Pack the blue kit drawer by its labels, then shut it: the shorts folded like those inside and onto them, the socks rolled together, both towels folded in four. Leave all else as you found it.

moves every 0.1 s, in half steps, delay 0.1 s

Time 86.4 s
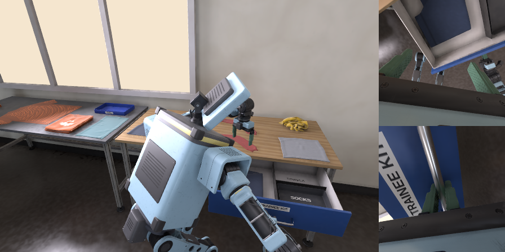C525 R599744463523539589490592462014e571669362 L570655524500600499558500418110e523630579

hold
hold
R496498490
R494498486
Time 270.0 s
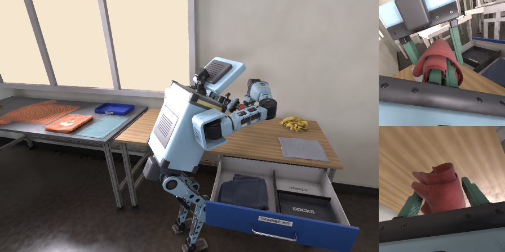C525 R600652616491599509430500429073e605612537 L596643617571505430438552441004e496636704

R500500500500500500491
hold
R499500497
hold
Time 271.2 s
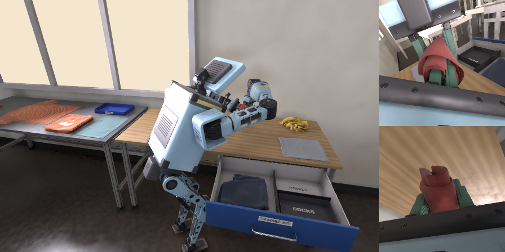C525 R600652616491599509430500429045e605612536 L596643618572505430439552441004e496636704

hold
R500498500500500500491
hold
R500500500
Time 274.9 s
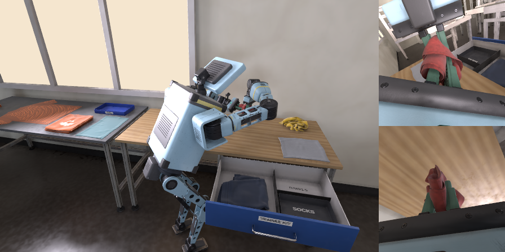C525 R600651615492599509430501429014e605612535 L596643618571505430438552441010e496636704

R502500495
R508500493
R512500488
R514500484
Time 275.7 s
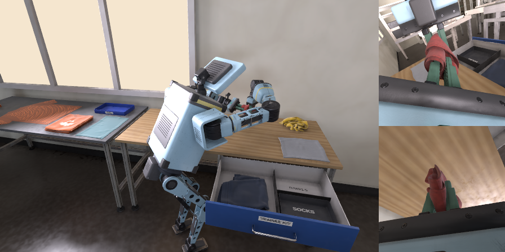C525 R605652609492599509430500429013e607613530 L596643618571505430438552441009e496636704

R519500482
R518502484
R516502483
R517502481
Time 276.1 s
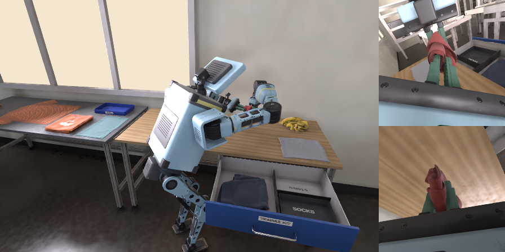C525 R609652606492599509430500429013e608614526 L596643618571505430438552441009e496636704

R516500483e502492486
R516500485e501492487
R516500485
R514502489
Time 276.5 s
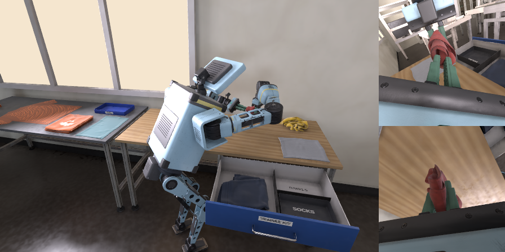C525 R612652602492599509430500429013e608613523 L596643618571505430439552441009e496636704

R511502490
R508500493
R504498495
hold
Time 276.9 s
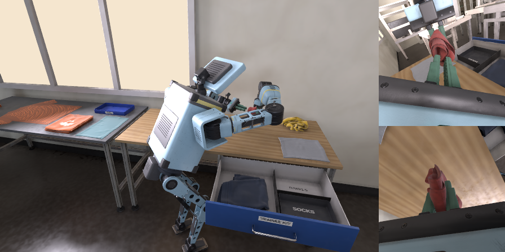C525 R614652600492599509430500429013e609614521 L596643618571505430438552441009e496636704

hold
R500500500
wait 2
E492500
E468500
E436500
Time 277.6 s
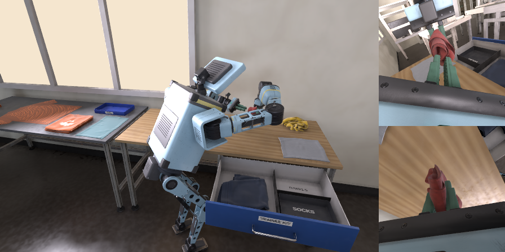C525 R614652600492599509430500429013e609614521 L596643618571505430438552441009e496636704

E409500
E399500
E410500
E440500
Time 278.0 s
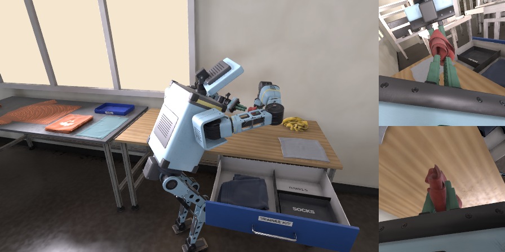C525 R614652600492599509430500429013e609614521 L596643618571505430438552441009e496636704

hold
hold
hold
hold
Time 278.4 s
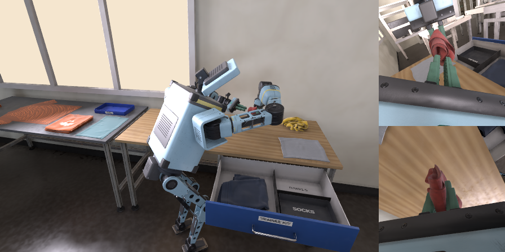C525 R614652600492599509430500429013e609614521 L596643618571505430438552441009e496636704

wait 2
R505500489498498500500
R510500479
R513502472498498500500
R514502468496496502500
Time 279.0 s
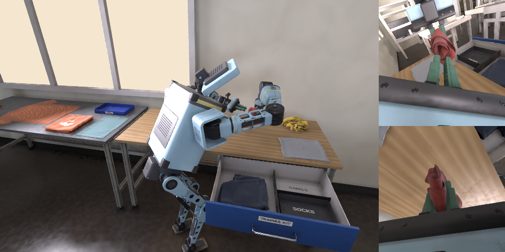C525 R616652597492599508431500428013e609614518 L596643618571505430438552441009e496636704

R514502464496496502500
R517502460496496500500
R519504453496494500500
R520506449496494500500
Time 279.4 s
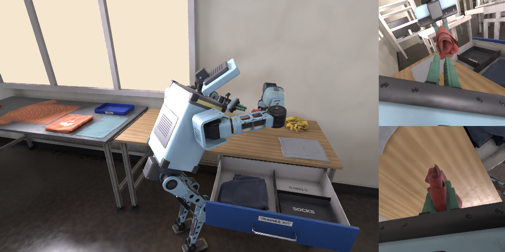C525 R619653589491599505433497426013e610615512 L596643618571505430438552441009e496636704

R521508443494494503500
R521510441494494503500
R522510435494494501500e496498452
R524512431492492501500
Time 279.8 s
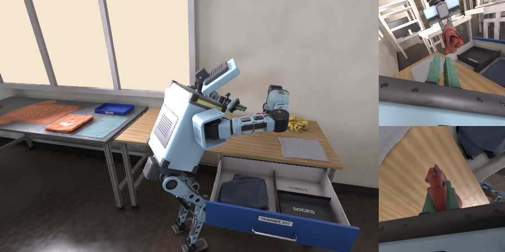C525 R624655576489599501437494423013e610616502 L596643618571505430438552441009e496636704

R526514428492492501500
R525518426492492501500
R525516424492492501500e490496449
R523518425492492503500e488488453
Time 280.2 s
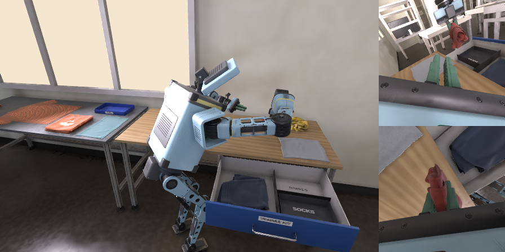C525 R629658560489599495441489420013e608617491 L596643618571505430438552441009e496636704

R523518425492492501500e486498451
R525516426494490501500e487502455
R523522425492490501500e487508459
R523522425492492501500
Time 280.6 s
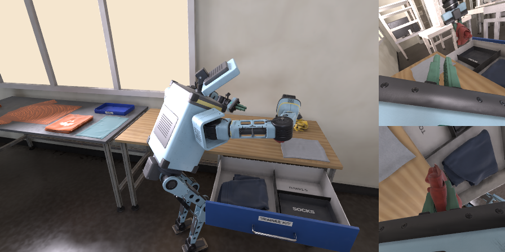C525 R634662545489599490446485417013e606617483 L596643618571505430438552441009e496636704

R521524427492492501500
R521526427492492501500
R521526427492492501500
R521526427492492501500
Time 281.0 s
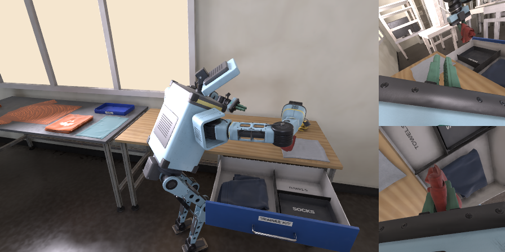C525 R639668526489598483452480415013e602620472 L596643618571505430438552441009e496636704

R521528427492492499500
R519530427492490499500
R520532429492490501500e485506474
R520532429494492501500e482504472
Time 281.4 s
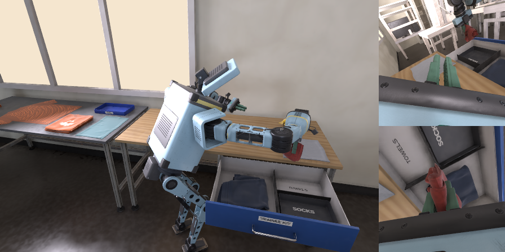C525 R643674512490597477457475413013e599623467 L596643618571505430438552441009e496636704

R520532429494492499500
R518536431492492499500
R518538431492492499500
R518540433492492499500
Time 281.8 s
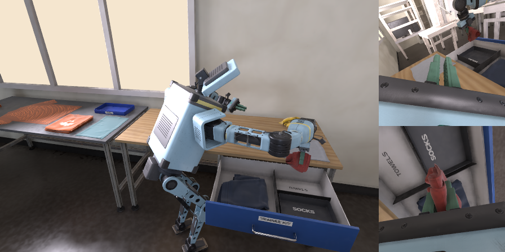C525 R648683494492595471463470412013e594626460 L596643617571505430438552441009e496636704

R516544434492490499500
R514546436492490499500
R515548440494492499500
R513552442494492499500
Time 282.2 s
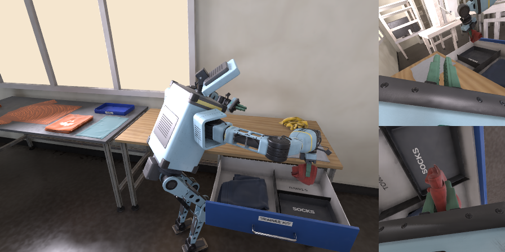C525 R651691481494594466468466412013e592628457 L596643618571505430438552441009e496636704

R512558446492492499500
R508562453492490499500
R505566461494490497500
R502568468494492497500
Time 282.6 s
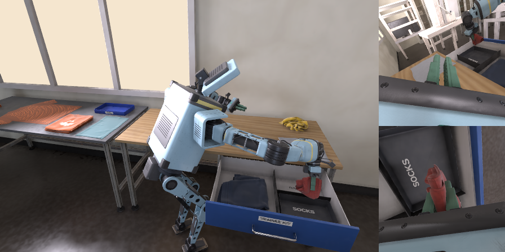C525 R654706468498592461474461412013e590633455 L596643618571505430438552441009e496636704

R500558482492496501500
R501544494492498501500
R500536498494498501500e512508517
R498536498494500501500
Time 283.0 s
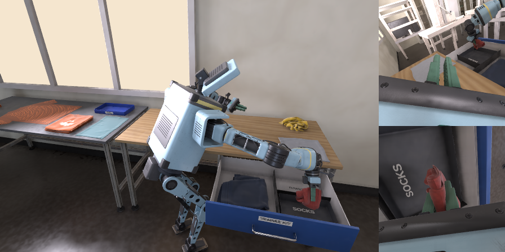C525 R654718464499590456476457413013e592637458 L596643618571505430438552441009e496636704

R498536498494500503500
R498540496492500503500
R500538496492500501500
R500536498494500501500
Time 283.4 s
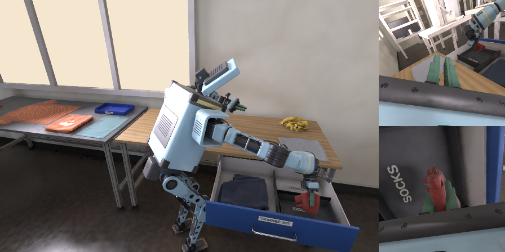C525 R654726464498587452476452415013e595641463 L596643618571505430438552441009e496636704

R500536498494500503500
R500536498492500503500
R498538498492500501500
R498536496492500501500
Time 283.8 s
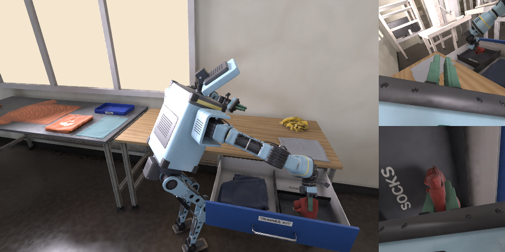C525 R654733463496585448477449417013e597644466 L596643618571505430438552441009e496636704

R500532498
R500528498496500500500
R500522498494500501500
R498516500
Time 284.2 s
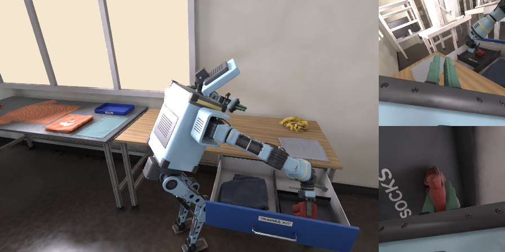C525 R654741462496583444476445420013e598650472 L596643618571505430438552441009e496636704

R500508500
hold
hold
hold
hold
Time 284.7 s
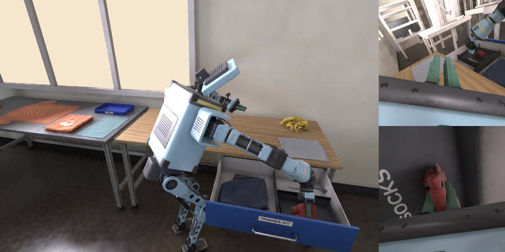C525 R654743462496582443477444420013e598651473 L596643618571505430438552441009e496636704

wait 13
R498502498496500502500
R494504499494500503500
R492508497492500503500
R491510495490500501500
R492510497490500501500
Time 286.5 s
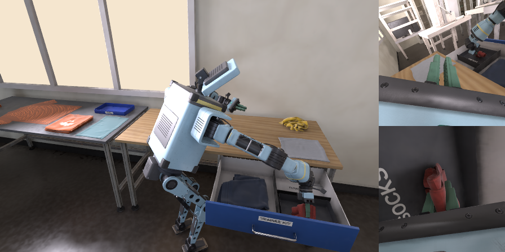C525 R652744462494580440477441423013e599653475 L596643618571505430438552441009e496636704

R492510499490500503500e506506517
R490512497490500503500e506508519
R492510497490500503500
R492508497492500503500
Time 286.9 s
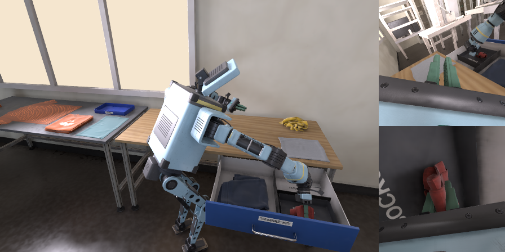C525 R650746461493575435478435427013e599655478 L596643618571505430438552441009e496636704

R494506497494500501507
R496504498496500500500
R498502500498500500514
R500500500498500500506
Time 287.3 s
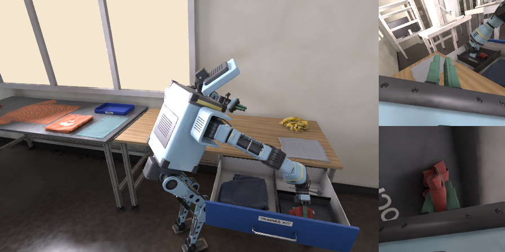C525 R649747461493573432479432429015e599656479 L596643618571505430438552441009e496636704

hold
hold
R500500500500500500497
hold
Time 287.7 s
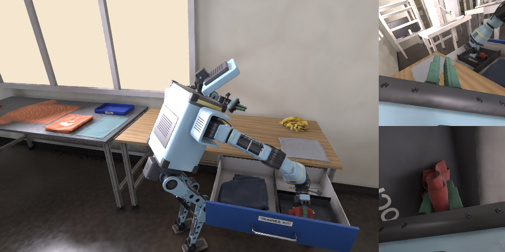C525 R649747461493573432479432430019e600656480 L596643618571505430438552441009e496636704

R500500500500500500511
hold
hold
hold
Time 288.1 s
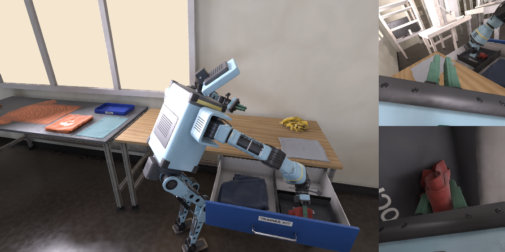C525 R649747461493572431479432430030e600656480 L596643618571505430438552441009e496636704

R500500500500500500510
hold
R500500500502500500511
hold
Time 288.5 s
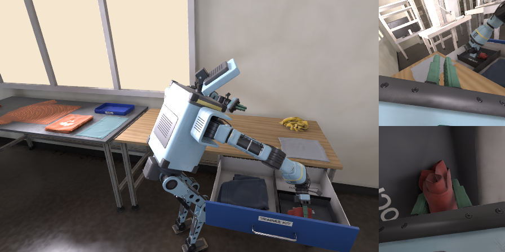C525 R649747461493572431479432430045e599655479 L596643618571505430438552441009e496636704

hold
hold
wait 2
R501498506
R503490510500500502504
